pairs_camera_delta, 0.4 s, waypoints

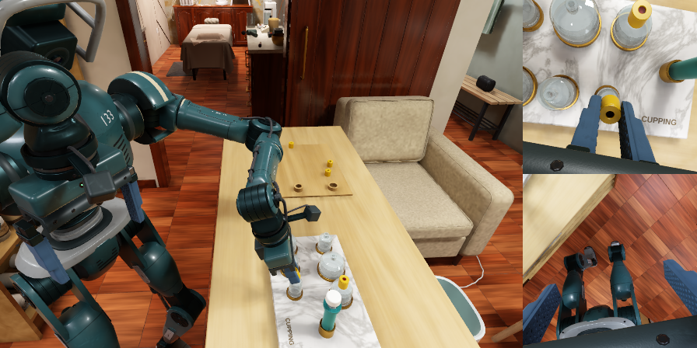R -216 90 408, 0 82 57, -48 50 -72, 110. L 68 211 647, 36 77 53, 0 57 -82, 20. Base. Camera 637, 0 -82 -57

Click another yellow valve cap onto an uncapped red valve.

L: position x=+1 y=+4 z=+3 grip=-10 | base forward=+0 left=+0 turn_left=+0.0
